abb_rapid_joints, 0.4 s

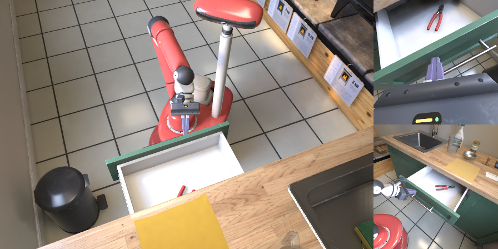R joints -54 -36 -13 126 -30 40 -153, 368 156 840, 71 35 -61, 45 -89 2, 0. Torso joints 182. Camera 1000 429 1875, -53 -23 -82, -40 92 1
MoveAbsJ [-54.4,-35.6,-13.0,126.4,-29.9,39.9,-152.7], vmax, fine, tool0;
g_MoveTo 0.0;
Set_torso [181.6];

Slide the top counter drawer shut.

MoveAbsJ [-55.1,-23.5,-15.6,122.5,-33.6,25.9,-152.2], vmax, fine, tool0;
